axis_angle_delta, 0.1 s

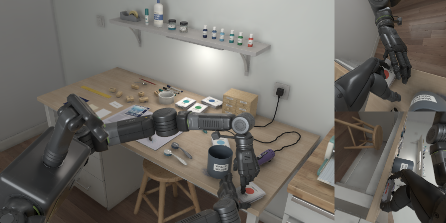R 748 216 15, 60 63 -48, -70 71 7, 88, tips 17 4 125, 23 91 128, 4 123 121, -15 127 112, -35 115 95. L 740 267 52, -7 29 -95, -37 88 30, 58, tips 15 3 125, 15 -96 125, 6 -44 74, -10 -40 66, -22 -39 59. Camera 708 -731 864, -21 85 -48, 97 23 0

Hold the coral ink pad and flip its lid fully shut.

right position: 0.0 0.0 0.0; rotation: 0.40 0.89 0.23 0.1; gripper: 7.3; thumb: 0.2 1.0 0.0; index: -0.1 -0.8 0.1; middle: 0.0 0.0 0.0; ring: 0.0 0.0 0.0; little: 0.0 0.1 -0.1
left position: 0.0 0.1 -0.8; rotation: 0.70 0.61 0.38 0.4; gripper: 5.8; thumb: 0.0 0.0 0.0; index: 0.0 -0.1 0.0; middle: 0.0 0.0 0.0; ring: 0.0 0.0 0.0; little: 0.0 0.0 0.0
